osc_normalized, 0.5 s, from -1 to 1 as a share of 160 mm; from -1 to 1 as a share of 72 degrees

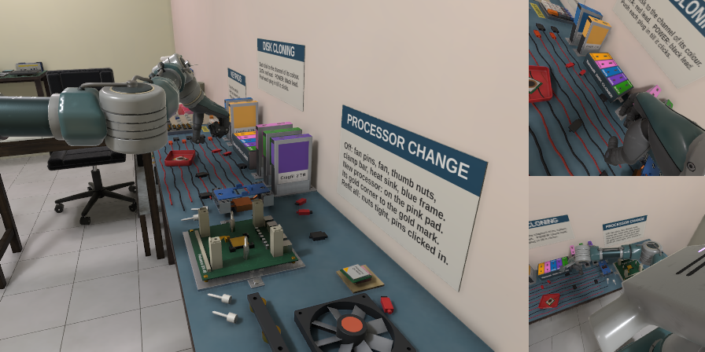R 599 116 117, 1 1 -100, 92 38 2, 27, tips 16 18 107, 16 76 107, 6 43 74, -10 40 66, -21 40 59. Base. Camera 366 -863 429, 34 86 -38, 93 -37 -1

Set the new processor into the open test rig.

[0.178, -0.671, 0.208, -0.002, 0.001, -0.069, 0.44, 0.000, 0.000, 0.000, 0.000, 0.000, 0.000, 0.000, 0.000, 0.000, 0.000, 0.000, 0.000, 0.000, 0.000, 0.000, 0.000, 0.000, 0.000]
